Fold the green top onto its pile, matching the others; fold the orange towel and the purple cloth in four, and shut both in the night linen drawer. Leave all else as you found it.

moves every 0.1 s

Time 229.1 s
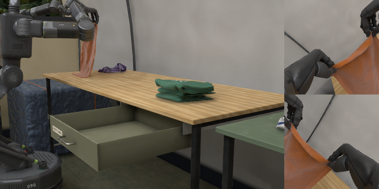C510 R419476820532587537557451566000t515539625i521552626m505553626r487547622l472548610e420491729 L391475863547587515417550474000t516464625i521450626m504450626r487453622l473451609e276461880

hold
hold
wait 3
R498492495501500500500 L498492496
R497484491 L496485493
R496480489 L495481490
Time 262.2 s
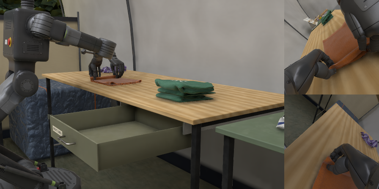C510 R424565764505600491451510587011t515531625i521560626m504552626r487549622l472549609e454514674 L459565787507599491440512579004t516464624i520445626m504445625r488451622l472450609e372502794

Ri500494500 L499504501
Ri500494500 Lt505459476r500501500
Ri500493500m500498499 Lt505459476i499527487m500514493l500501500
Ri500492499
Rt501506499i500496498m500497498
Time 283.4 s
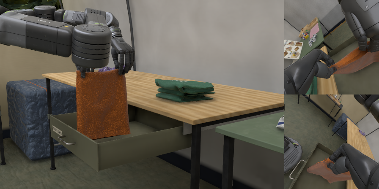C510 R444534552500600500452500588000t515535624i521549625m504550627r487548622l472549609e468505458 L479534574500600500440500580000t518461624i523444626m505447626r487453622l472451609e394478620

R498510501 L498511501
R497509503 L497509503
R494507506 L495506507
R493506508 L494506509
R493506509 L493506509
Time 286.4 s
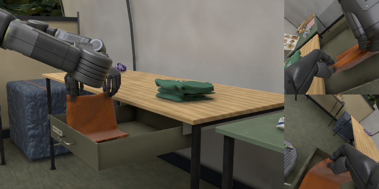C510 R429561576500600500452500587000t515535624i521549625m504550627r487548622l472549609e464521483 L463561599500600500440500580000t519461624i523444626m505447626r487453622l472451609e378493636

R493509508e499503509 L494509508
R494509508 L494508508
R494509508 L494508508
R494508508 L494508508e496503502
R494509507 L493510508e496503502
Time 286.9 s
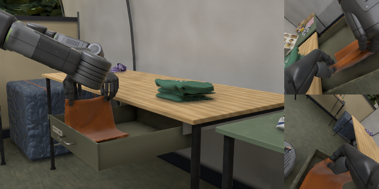C510 R426566581500600500452500587000t515535624i521549625m504550627r487548622l472549609e463523487 L461566603500600500440500580000t519461624i523444626m505447626r487453622l472451609e375496638

R493509508 L494509508
R494509507 L494509508
R497505504 L496504505
R498501501 L498501501
hold
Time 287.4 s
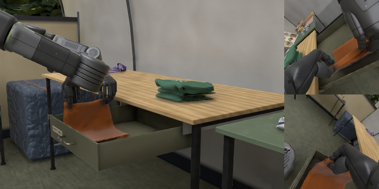C510 R424570584500600500452500587000t515535624i521549625m504550627r487548622l472549609e461525490 L458570607500600500440500580000t519461624i523444626m505447626r487453622l472451609e373497639

hold
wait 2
R500499499
R501499499 L501499499
hold
R501499499
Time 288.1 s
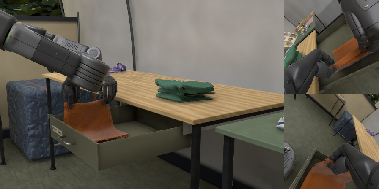C510 R424570584500600500452500588000t515535624i521549625m504550627r487548622l472549609e461525490 L458570606500600500440500580000t519461624i523444626m505447626r487453622l472451609e374498638

hold
hold
hold
R501500495 L502499495
R504500491 L504500491500499500500
R505500489 L506500489
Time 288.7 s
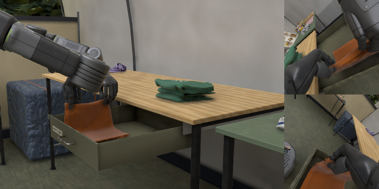C510 R425571582500600500452500588000t515535624i521549625m504550627r487548622l472549609e461525488 L460571604500600500440500580000t518461624i523444626m505447626r487453622l472451609e375498638

R505500489 L506500489
R505501490 L505500490
R505501490 L505501490500500500500
R505501490 L505501490
R504501490 L505501489
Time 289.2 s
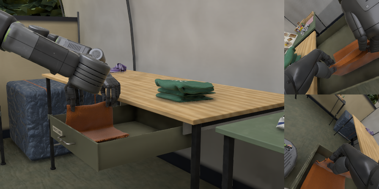C510 R428572577500600500452500588000t515535624i521549625m504550627r487548622l472549609e462525483 L463572599500600500439500580000t518461624i523444626m505447626r487453622l472451609e378499635

R505502490500500501500 L505501490500500501500
R505504490501500501500 L505503491
R505505490502500501500 L505505491501500501500e510500491
R504506490502500501500 L505506491
R505506491502500501500 L505505491502500500500
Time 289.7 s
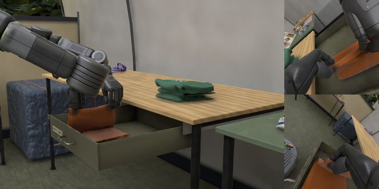C510 R431574572498600503452497587000t515535624i521549625m504550627r487548622l472549609e462526476 L466574595498600501439498580000t518461624i523444626m505447626r487453622l472451609e383499631

R505506491502500501500 L505505491
R505505491502500501500 L505505491501500501500
R504505490502500501500 L504505491501500501500
R505505491503500501500 L504505492
R505506491502500501500 L505505491501500500500
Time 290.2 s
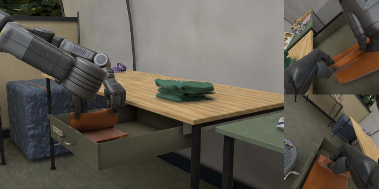C510 R434578568496600507452492587000t515535624i521549625m504550627r487548622l472549609e461527469 L469578590498600503439496579000t518461624i523444626m505447626r487453622l472451609e387501627

R505506491502500501500 L505506491501500501500
R504505491502500501500 L504505491501500501500
R504506492502500501500 L504506493502500501500
R504506493502500502500 L504506493
R504507493503500502500 L503507493
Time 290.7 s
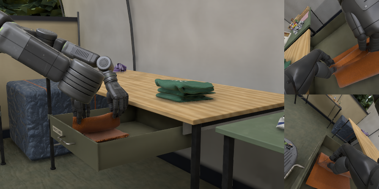C510 R437581564494599511452488587000t515535624i521549625m504550627r487548622l472549609e460528463 L471581586496600505440494579000t518461624i523444626m505447626r487453622l472451609e391503622

R503507493503500501500 L503507493501500501500
R503507493503500501500 L503506494
R503506493 L504506494502500501500
R503507492502500501500 L504506494
R503507493503500501500 L503506493
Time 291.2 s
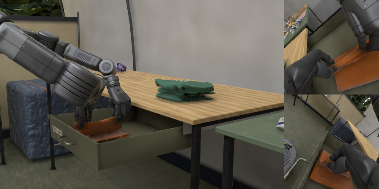C510 R439585560492598515452483586000t515535624i521549625m504550627r487548622l472549609e458529458 L474585583494600507440491579000t518461624i523445626m505447626r487453622l472451609e394506617

R503507494503500502500 L503506494501500500500
R503506494 L503506494502500501500e508502488
R502503496501501501500 L502504496e506500491
Le502499496
hold
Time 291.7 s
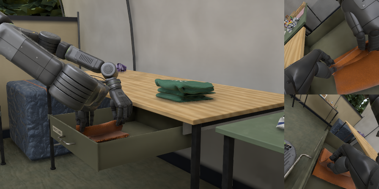C510 R440588558490598518453479586000t515535624i521549625m504550627r487548622l472549609e456530455 L475588581493599509440489579000t518461624i523445626m505447626r487453622l472451609e396507613

hold
hold
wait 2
R498499501 L498499501
hold
hold
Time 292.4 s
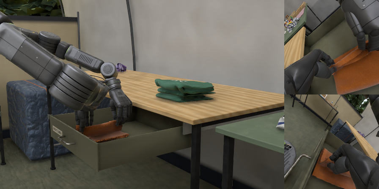C510 R440588559490598518453479586000t515535624i521549625m504550627r487548622l472549609e456530455 L475588581493599508440489579000t518461624i523444626m505447626r487453622l472451609e396507613

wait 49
R500501498501499500500 L500500499
R501503496502499501500 L502502497501500501500
R502504495503500501500 L502504495
R502504496503500501500 L502503495502500501500
R502504496503500501500 L501503496
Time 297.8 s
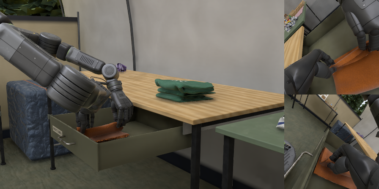C510 R441590557488597521452476585000t515536624i521549625m504550627r487548622l472549609e455531453 L476590579492599510440487579000t518461624i523444626m505447626r487453622l472451609e398508610

R502504496503500502500 L501503497502500501500
R502504495 L501504496
R502504495502500501500 L502504495502500501500
R502504496503500501500 L502504496
R501504496503500501500 L502503496502501501500e502508489
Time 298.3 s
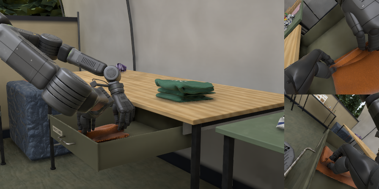C510 R442592555486596526453470583000t515536624i521549625m504550627r487548622l472549609e453533450 L477592577490599513440484579000t518461624i523444626m505447626r487453622l472451609e400510605

Re500499498 Le501507493
L499500499
hold
R499500500
hold
hold
